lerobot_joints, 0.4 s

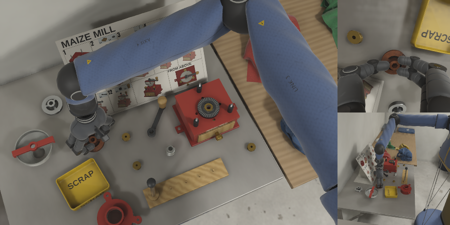R joints 88 13 -113 91 -62 1 66, 739 70 14, -3 9 -100, -20 98 9, 17, tips 0 -21 158, 15 18 160, -15 18 160. Torso joints 769. Base. Camera 249 66 1213, 35 -19 -92, -50 -86 -1
{"j1.pos": 88.4, "j2.pos": 13.4, "j3.pos": -113.1, "j4.pos": 90.6, "j5.pos": -62.2, "j6.pos": 0.5, "j7.pos": 65.7, "grip.pos": 11, "thumb_x.pos": 0.0, "thumb_y.pos": -21.1, "thumb_z.pos": 157.5, "index_x.pos": 15.2, "index_y.pos": 18.4, "index_z.pos": 160.4, "middle_x.pos": -15.2, "middle_y.pos": 18.2, "middle_z.pos": 159.7, "t1.pos": 769.2, "forward.pos": 0.0, "left.pos": 0.0, "turn_left.pos": 0.0}

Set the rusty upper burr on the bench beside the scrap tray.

{"j1.pos": 88.4, "j2.pos": 13.5, "j3.pos": -113.1, "j4.pos": 90.7, "j5.pos": -62.1, "j6.pos": 0.5, "j7.pos": 65.7, "grip.pos": 22, "thumb_x.pos": 0.0, "thumb_y.pos": -30.2, "thumb_z.pos": 158.6, "index_x.pos": 15.2, "index_y.pos": 26.0, "index_z.pos": 160.3, "middle_x.pos": -15.2, "middle_y.pos": 26.1, "middle_z.pos": 159.6, "t1.pos": 769.6, "forward.pos": 0.0, "left.pos": 0.0, "turn_left.pos": 0.0}
